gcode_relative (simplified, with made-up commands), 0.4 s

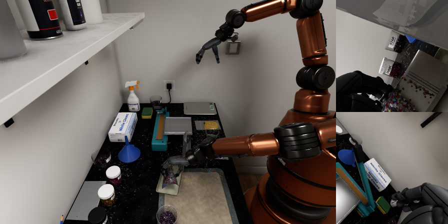R 522 -238 414, 0 0 -100, 100 0 0, 81, tips 13 -10 103, 18 89 104, 3 90 105, -11 90 102. L 706 154 50, 38 27 -89, -93 15 -35, 35, tips 13 -15 104, 18 -64 105, 4 -62 105, -11 -58 102. Camera 662 703 717, 6 -84 -54, -100 -5 -3

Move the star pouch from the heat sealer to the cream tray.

T1 G91 G1 X0.0 Y-0.1 Z0.0
T2 G91 G1 X0.3 Y-0.5 Z-18.2 A0.0 B0.0 C0.0 S35.0
